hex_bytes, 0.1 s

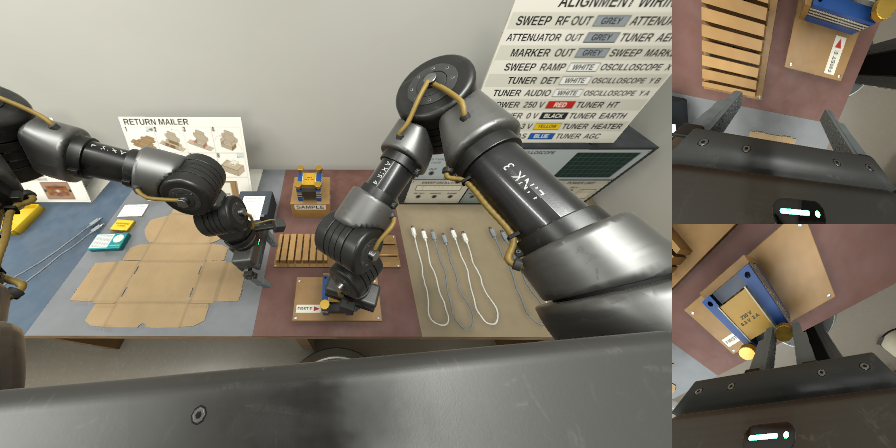R 36 578 169, 0 100 1, 94 0 -33, 24. L -178 547 268, 21 98 0, 0 0 -100, 110. Base. Head -4 54. Camera 670, 0 81 59, 100 0 0

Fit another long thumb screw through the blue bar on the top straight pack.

7FD8058017FA802AC9E25800800800800800800000800800800800800
